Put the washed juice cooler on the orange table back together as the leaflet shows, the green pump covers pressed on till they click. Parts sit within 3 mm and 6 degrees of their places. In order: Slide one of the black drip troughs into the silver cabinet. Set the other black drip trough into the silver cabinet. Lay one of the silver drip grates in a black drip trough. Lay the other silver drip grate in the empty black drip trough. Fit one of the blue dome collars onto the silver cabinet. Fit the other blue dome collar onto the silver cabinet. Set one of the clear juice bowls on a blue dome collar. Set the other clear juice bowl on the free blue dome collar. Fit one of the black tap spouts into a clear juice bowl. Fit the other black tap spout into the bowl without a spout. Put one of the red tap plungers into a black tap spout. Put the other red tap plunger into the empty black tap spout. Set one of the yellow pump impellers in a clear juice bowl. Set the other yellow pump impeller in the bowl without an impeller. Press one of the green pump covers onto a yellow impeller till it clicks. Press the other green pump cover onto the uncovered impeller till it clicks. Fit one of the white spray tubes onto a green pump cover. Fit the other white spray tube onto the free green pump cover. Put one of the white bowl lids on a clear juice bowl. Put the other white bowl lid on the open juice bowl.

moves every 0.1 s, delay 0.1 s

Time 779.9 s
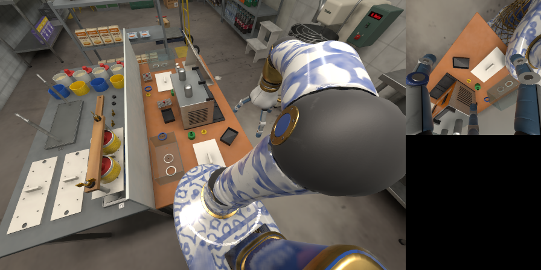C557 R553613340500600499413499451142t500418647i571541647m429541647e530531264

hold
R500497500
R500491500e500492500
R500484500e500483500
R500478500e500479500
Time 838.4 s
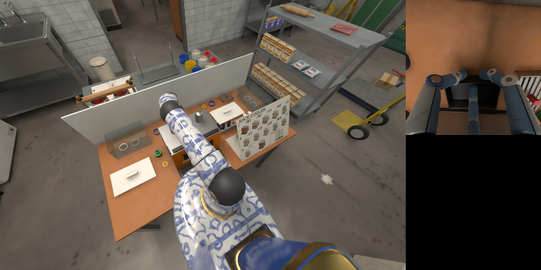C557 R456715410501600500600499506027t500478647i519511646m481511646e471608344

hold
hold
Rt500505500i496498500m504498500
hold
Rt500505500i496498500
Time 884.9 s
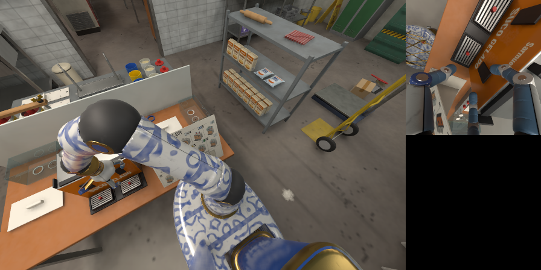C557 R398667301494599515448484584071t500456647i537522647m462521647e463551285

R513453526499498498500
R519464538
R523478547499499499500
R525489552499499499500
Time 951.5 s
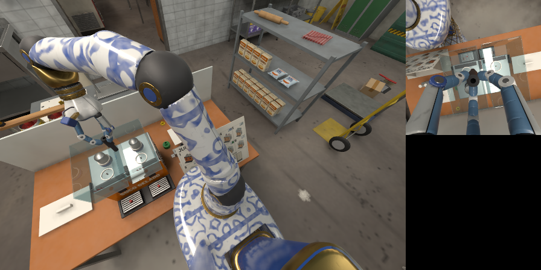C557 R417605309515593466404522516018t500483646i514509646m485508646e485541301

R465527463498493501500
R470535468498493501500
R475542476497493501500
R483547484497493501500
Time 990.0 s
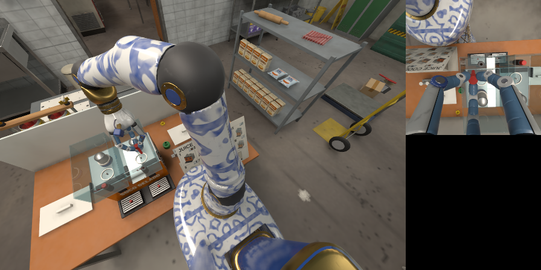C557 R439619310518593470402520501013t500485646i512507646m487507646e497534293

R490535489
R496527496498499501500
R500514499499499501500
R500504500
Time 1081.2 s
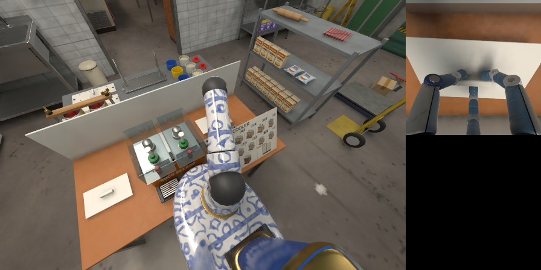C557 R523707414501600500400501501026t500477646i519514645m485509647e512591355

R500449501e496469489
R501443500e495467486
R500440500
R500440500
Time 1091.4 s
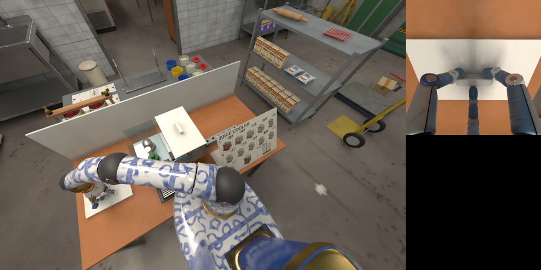C557 R368714289501600501400501501042t500471647i525514647m475514647e435608286

hold
Rt500505500i495497500m506497501
Rm508496499
Rt500505500m509495499
Rt500502500m510494498
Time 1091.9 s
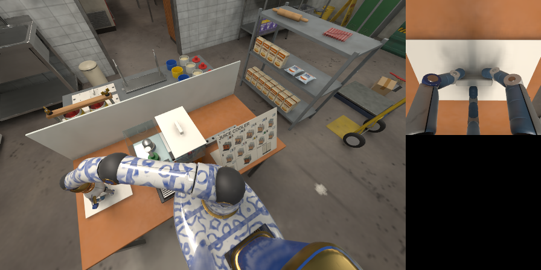C557 R367714289501600501400501501034t500474647i522512647m479512647e435607286

Rm509495498
Rt500499500m510494497
Rt500499499i498500499m510494495
Ri496500499
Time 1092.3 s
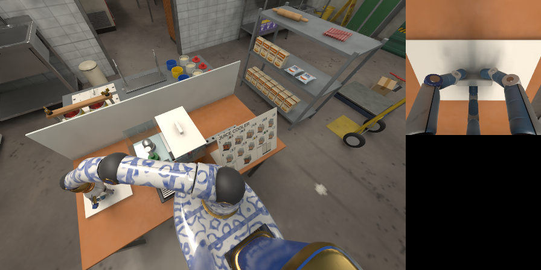C557 R367714289501600501400501501027t500475647i521511647m486508647e435607286

Rt500501498i495502499m509495495
Rt500503499i493503499
Rt500504499i492504499
Rt500505500i491505499
R500498500
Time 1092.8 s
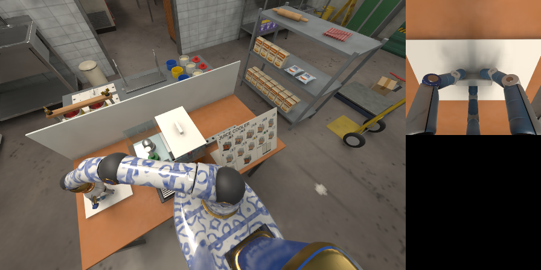C557 R367714289501600501400501501026t500475646i520511647m486507646e435607286

R500489500
R501478500
R503468501499502500500
R506461502499506500500
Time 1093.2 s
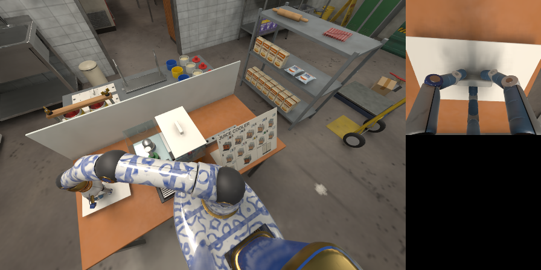C557 R368708289501600501400501502026t500476647i519514647m485508647e436603286

R510454505500511499500
R513448507501515498500
R514444508500517498500
R513443508500517498500
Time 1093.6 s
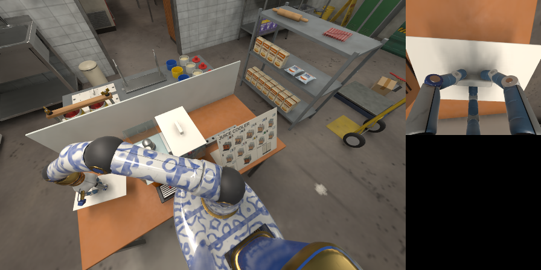C557 R372687291501600501402501520026t500476647i518514647m485508647e440585287

R512444508501518498500
R511444509501518498500
R511443510500518498500
R511443511501519498500
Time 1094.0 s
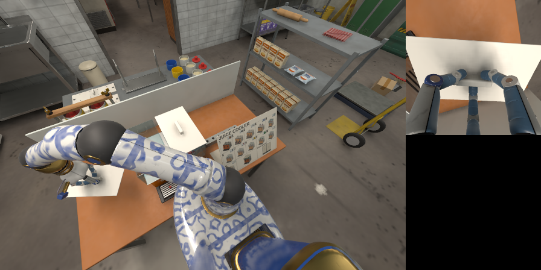C557 R377663295503600501411502545026t500476647i518514647m485508647e449569287

R512444512501519498500
R512445513501520498500
R515446515501521498500
R519448517501520499500
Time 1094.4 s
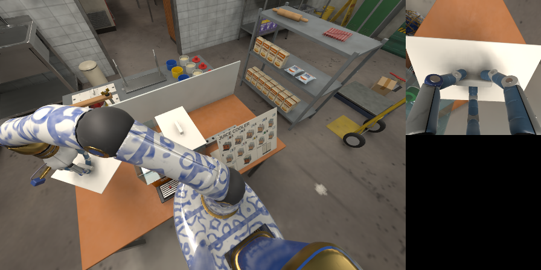C557 R383638301505600501429503570026t500476647i518514647m485508647e457558286

R525451518502520499500
R531456519502521498500
R539465519501520498500
R547474518501518498500
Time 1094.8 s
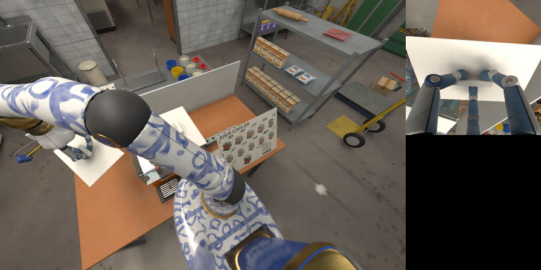C557 R395618309506600502453501588026t500476647i518514647m485508647e467548286

R553484516502516498500
R555492514502514498500
R556498513501514499500
R555500511501513499500
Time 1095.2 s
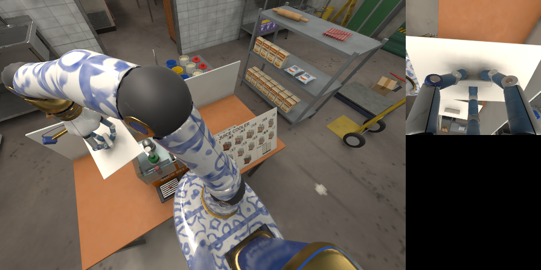C557 R418613315508600502475500597026t500476647i518514647m485508647e485537284

R550502511501513498500
R542505510501512498500
R529508509501510498500
R518509507501508499500
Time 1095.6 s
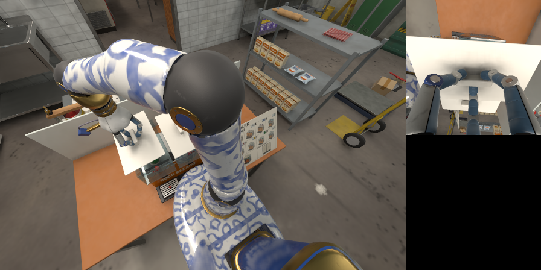C557 R438615319509600502494499600026t500476647i518514647m485508647e501531281

R508506504501505499500
hold
hold
hold
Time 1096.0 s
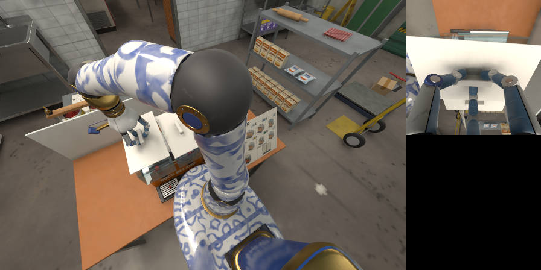C557 R442617321510599502500498600026t500476647i518514647m485508647e504531281

R500506500500498500500
R500513499499496501500
R500516499499496501500
R500515500499496501500
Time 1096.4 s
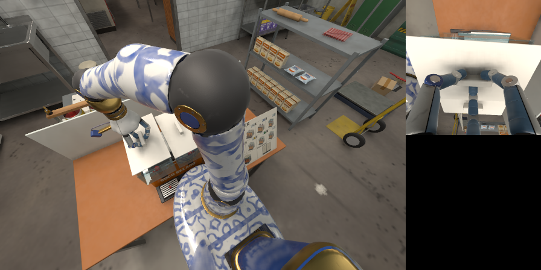C557 R442621320509600502496499600026t500476647i518514647m485508647e503531281

R500512500
R500508500
R498504500
R497501501
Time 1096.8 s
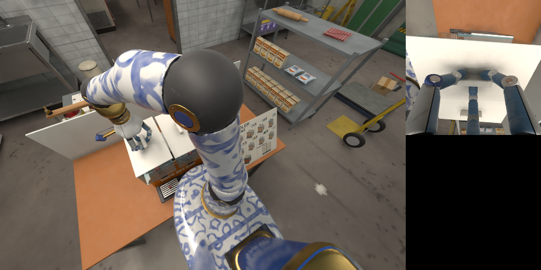C557 R441626320509600501494499600026t500476647i518514647m485508647e501532282

R496500501
R496500501500500501500
R499502501500500504500
R502503500500500506500
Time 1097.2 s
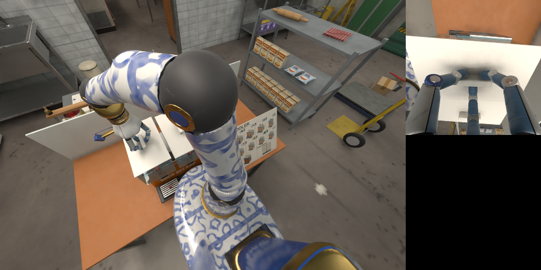C557 R440627321507600501494500600026t500476647i518514647m484508647e500532283

R503504500500500504500
R502504500500500502500
hold
hold
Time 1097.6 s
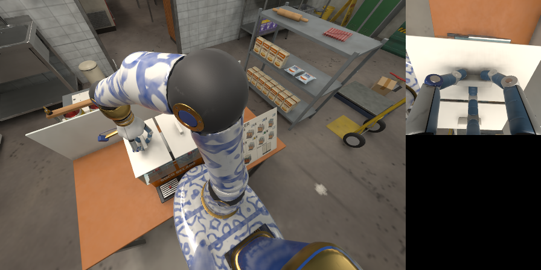C557 R441629321502600501494499600026t500476647i518514647m485508647e503531282

R501500500t500499500i502498499m508496496
Ri501499500m503498499
Ri500501500m499500500
Ri500502500m499501500
Rt500499500i501502500m498501500
R500500500t500497500i502502500m498502500
Rt500494500i505503500m494504500
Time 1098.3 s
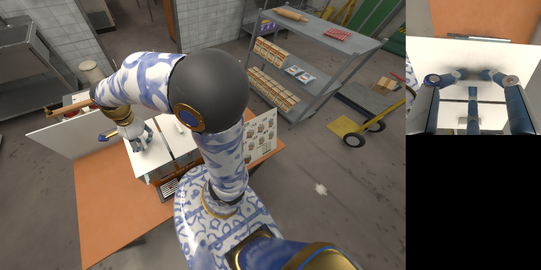C557 R441629321502600501494499600030t500475647i520514647m482509647e503531282

Rt500493500i505502500m492505500
Rt500496500i504500500
Rt500501500
R500498500m499501500
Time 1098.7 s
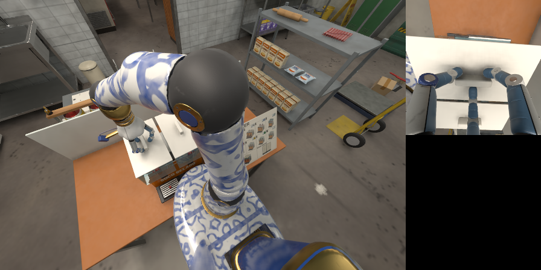C557 R441629321502600501494499600043t500468647i525515647m475513647e503531282

R500490500
R501481499
R503472498
R507465496
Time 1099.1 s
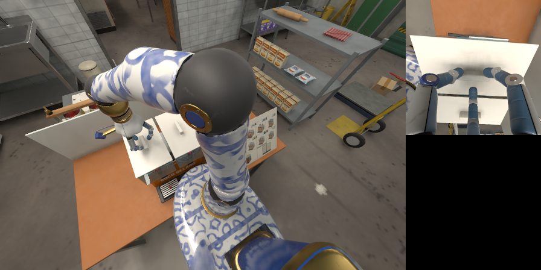C557 R441623320502600501494499600042t500470647i525515647m475514647e505531281

R514461492
R520459489499500500500
R525464486
R527473485
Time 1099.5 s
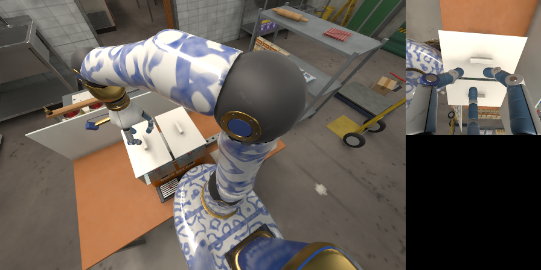C557 R448606317501600501494499600042t500471647i525515647m475514647e515529277

R524485486
R518494490499500500500
R509498495
hold
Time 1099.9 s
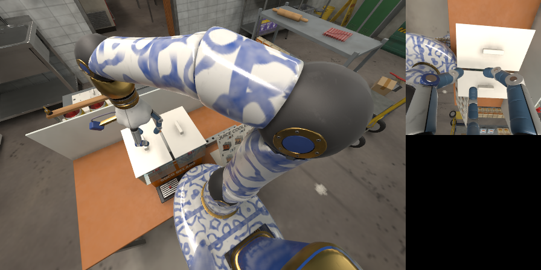C557 R457600311500600500494500600042t500471647i525515647m475514647e527530273

hold
hold
hold
hold
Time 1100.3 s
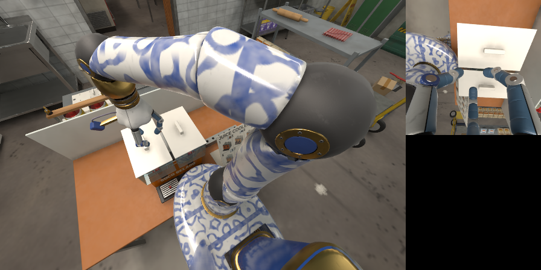C557 R457600311501600500494500600042t500471647i525515647m475514647e528530273

hold
hold
hold
hold
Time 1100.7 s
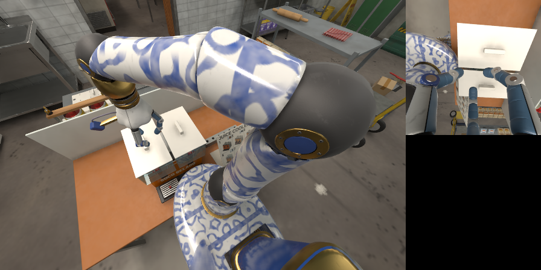C557 R457600311501600500494500600042t500471647i525515647m475514647e528530273

hold
hold
hold
hold
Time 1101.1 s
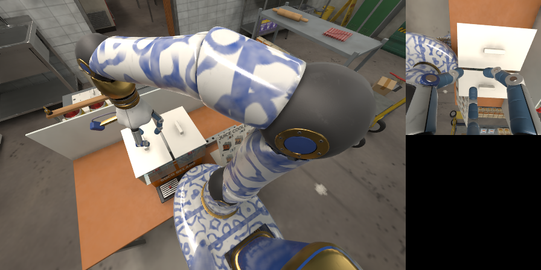C557 R457600311501600500494500600042t500471647i525515647m475514647e528530273

done
